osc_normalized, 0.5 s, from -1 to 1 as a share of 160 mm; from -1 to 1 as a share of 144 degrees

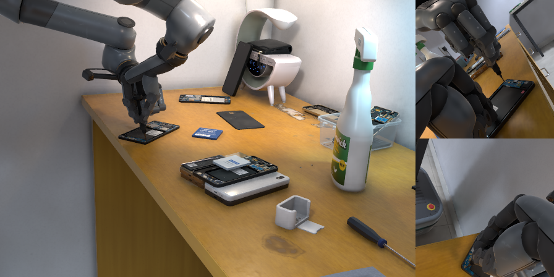R 501 -119 61, 1 -1 -100, -53 85 -1, 0, tips 21 41 122, 24 52 124, 6 56 124, -14 43 56. L 547 -53 16, 0 -47 -88, 1 88 -47, 0, tips 24 -44 81, 23 -40 120, 6 -44 75, -13 -40 67. Base. Camera 20 -1060 377, 54 78 -32, 83 -56 4

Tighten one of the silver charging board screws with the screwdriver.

[0.034, 0.022, 0.003, 0.004, 0.001, -0.392, 1.00, 0.000, 0.000, 0.000, 0.000, 0.000, 0.000, 0.000, 0.000, 0.000, 0.000, 0.000, 0.000, -0.003, -0.002, -0.007, 0.000, 0.000, 0.000, 1.00, 0.000, 0.000, 0.000, 0.000, 0.006, 0.000, 0.000, 0.000, 0.000, 0.000, 0.000, 0.000, 0.000, 0.000, 0.000]
